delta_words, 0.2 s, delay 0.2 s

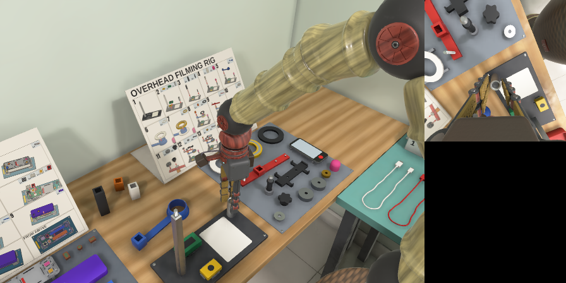R 52 731 631, 0 100 0, 27 0 -96, 32. Base. Camera 795, 0 64 77, 100 0 0

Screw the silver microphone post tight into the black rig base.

R right 1 ccw 54 B500500500
